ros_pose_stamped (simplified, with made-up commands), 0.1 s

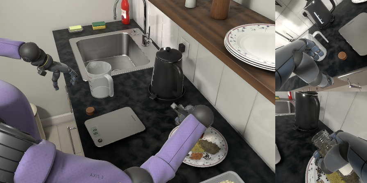R 566 -466 120, 5 49 -87, 99 -12 -1, 0, tips 17 30 103, 26 38 104, 7 38 104. L 536 29 163, -1 1 -100, -87 50 1, 57, tips 17 -4 106, 26 -76 106, 7 -76 106. Camera -152 -634 810, 72 34 -61, 42 -91 -1
right_pose: {position: {x: 0.5662, y: -0.4657, z: 0.1197}, orientation: {x: -0.726, y: -0.638, z: -0.188, w: 0.175}}
right_gripper: {position: 0.0000}
right_thumb: {thumb_x: 0.0175, thumb_y: 0.0297, thumb_z: 0.1025}
right_index: {index_x: 0.0263, index_y: 0.0381, index_z: 0.1036}
right_middle: {middle_x: 0.0072, middle_y: 0.0382, middle_z: 0.1036}
left_pose: {position: {x: 0.5363, y: 0.0286, z: 0.1627}, orientation: {x: 0.500, y: -0.866, z: -0.004, w: 0.001}}
left_gripper: {position: 0.0567}
left_thumb: {thumb_x: 0.0166, thumb_y: -0.0039, thumb_z: 0.1057}
left_index: {index_x: 0.0263, index_y: -0.0762, index_z: 0.1065}
left_middle: {middle_x: 0.0072, middle_y: -0.0762, middle_z: 0.1065}

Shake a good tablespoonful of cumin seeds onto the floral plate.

right_pose: {position: {x: 0.5634, y: -0.4135, z: 0.1242}, orientation: {x: -0.690, y: -0.636, z: -0.240, w: 0.248}}
right_thumb: {thumb_x: 0.0191, thumb_y: 0.0441, thumb_z: 0.0978}
right_index: {index_x: 0.0263, index_y: 0.0283, index_z: 0.0982}
right_middle: {middle_x: 0.0072, middle_y: 0.0342, middle_z: 0.1022}
left_pose: {position: {x: 0.5363, y: 0.0287, z: 0.1627}, orientation: {x: 0.500, y: -0.866, z: -0.004, w: 0.001}}
left_thumb: {thumb_x: 0.0168, thumb_y: -0.0034, thumb_z: 0.1057}
left_index: {index_x: 0.0263, index_y: -0.0767, index_z: 0.1068}
left_middle: {middle_x: 0.0072, middle_y: -0.0767, middle_z: 0.1068}
